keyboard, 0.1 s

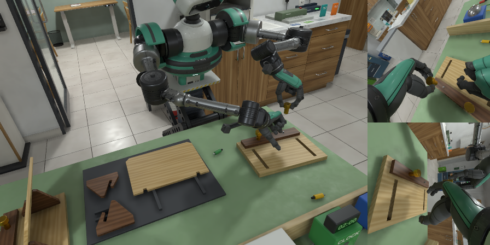R 282 560 706, 56 82 -12, 28 -6 96, 70, tips 15 4 124, 24 89 125, 7 89 125, -10 40 66, -21 39 59. L 344 492 817, 0 100 0, -96 0 28, 19, tips 15 -29 124, 24 -64 125, 6 -64 125, -10 -42 56, -22 -42 51. Base. Camera 665, -4 55 83, 100 8 0

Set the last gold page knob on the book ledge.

R> d1 f2 s1 e3 L> d1 f12 w2 l1 x15
